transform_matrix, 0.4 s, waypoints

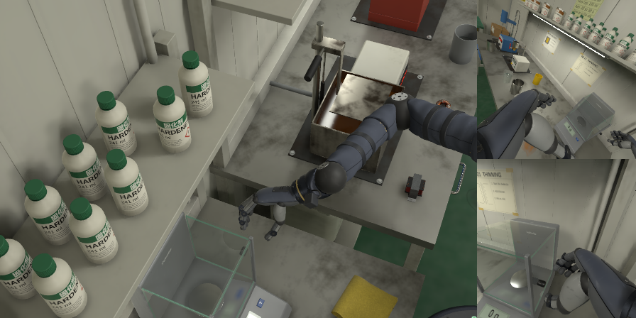R 624 -376 1050, 52 28 -81, 69 -69 21, 46, tips 15 16 124, 21 77 125, 4 78 125, -12 79 122, -27 80 109. L 470 67 1220, 31 -85 -43, -93 -36 4, 96, tips 15 12 123, 21 -106 124, 4 -106 125, -13 -107 122, -28 -104 102. Camera 841 309 2306, -16 -57 -80, -94 34 -6
right matrix: 0.498 0.693 0.521 0.624 0.667 -0.691 0.281 -0.376 0.554 0.207 -0.806 1.050; gripper: 0.046; thumb: 0.015 0.016 0.124; index: 0.021 0.077 0.125; middle: 0.004 0.078 0.125; ring: -0.012 0.079 0.122; little: -0.027 0.080 0.109
left matrix: 0.193 -0.932 0.307 0.470 -0.388 -0.359 -0.849 0.067 0.901 0.045 -0.431 1.220; gripper: 0.096; thumb: 0.015 0.012 0.123; index: 0.021 -0.106 0.124; middle: 0.004 -0.106 0.125; ring: -0.013 -0.107 0.122; little: -0.028 -0.104 0.102

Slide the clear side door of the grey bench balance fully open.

right matrix: 0.499 0.693 0.520 0.652 0.666 -0.690 0.281 -0.368 0.554 0.206 -0.806 1.012; gripper: 0.031; thumb: 0.015 0.023 0.124; index: 0.021 0.067 0.125; middle: 0.004 0.067 0.125; ring: -0.012 0.068 0.122; little: -0.028 0.067 0.109
